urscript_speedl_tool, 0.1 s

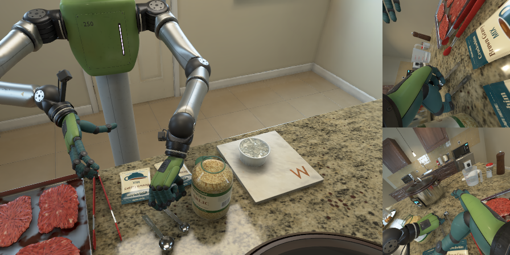R -204 477 543, 89 45 -5, -5 -1 -100, 96, tips 16 -36 106, 21 130 107, 4 130 108, -13 131 104, -31 125 83. L -51 648 494, 32 87 -38, 76 1 65, 16, tips 17 -26 106, 17 -69 107, 6 -44 74, -10 -40 66, -22 -39 60. Camera 693, 0 61 80, 100 0 0

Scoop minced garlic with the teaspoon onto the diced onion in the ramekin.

speedl(in_tool([0.000, 0.000, 0.000, 0.00, 0.00, 0.00]), a=5) # right
rq_move(0) # right
set_thumb([0.000, 0.000, 0.000]) # right
set_index([0.000, 0.000, 0.000]) # right
set_middle([0.000, 0.000, 0.000]) # right
set_ring([0.000, 0.000, 0.000]) # right
set_little([0.000, 0.000, 0.000]) # right
speedl(in_tool([0.016, -0.007, 0.042, 0.00, 0.00, 0.00]), a=5) # left
rq_move(209) # left
set_thumb([-0.002, 0.020, 0.001]) # left
set_index([0.000, 0.000, 0.000]) # left
set_middle([0.000, 0.000, 0.000]) # left
set_ring([0.000, 0.000, 0.000]) # left
set_little([0.000, 0.000, 0.000]) # left
